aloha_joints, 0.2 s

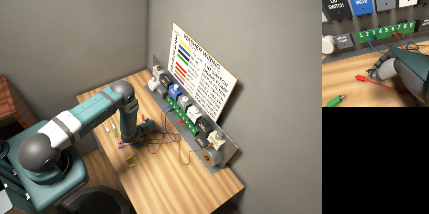R joints -7 86 99 -64 63, 598 108 12, 47 60 -64, 79 -62 0, 0, tips 16 37 124, 16 58 125, 7 44 66. Torso joints 860. Base. Camera 110 -425 1134, 44 40 -80, 73 -68 7
[-0.130, 1.497, 1.731, -1.121, 1.106, 0.00, 0.016, 0.037, 0.124, 0.016, 0.058, 0.125, 0.007, 0.044, 0.066, 0.860, 0.000, 0.000, 0.000]

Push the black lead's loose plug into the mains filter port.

[-0.129, 1.494, 1.730, -1.114, 1.102, 0.00, 0.018, 0.062, 0.114, 0.021, 0.034, 0.114, 0.007, 0.045, 0.064, 0.859, 0.000, 0.000, 0.000]
